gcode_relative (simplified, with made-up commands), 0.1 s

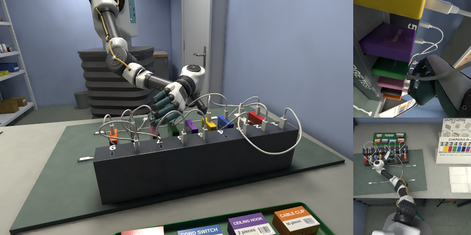R 315 -673 135, -77 -48 -41, 45 -88 18, 0, tips 15 38 104, 18 57 108, 7 45 63, -10 43 56, -22 42 51. Base. Camera 459 -1127 347, -14 91 -39, 99 15 -2

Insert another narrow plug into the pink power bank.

G91 G1 X0.0 Y-0.5 Z-1.9
